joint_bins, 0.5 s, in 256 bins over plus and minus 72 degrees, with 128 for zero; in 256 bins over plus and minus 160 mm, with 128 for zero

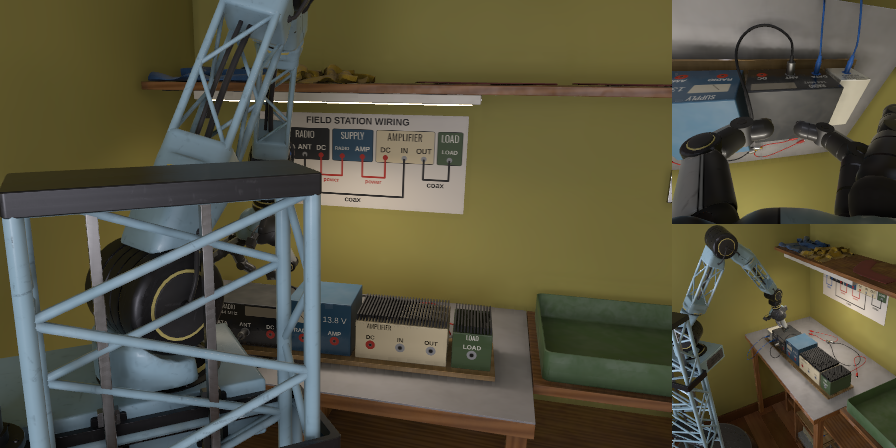R joints 67 25 38 125 -17 21 -71, 563 -300 191, 30 -1 -95, 60 78 18, 24, tips 0 -25 158, 30 125 157, 0 22 160, -30 125 157. Torso joints 540. Base. Camera -719 98 636, 88 -40 -24, -41 -91 1

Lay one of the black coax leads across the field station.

120 129 122 122 122 133 134 40 128 128 128 128 128 128 128 128 128 128 128 128 128 128 128 128
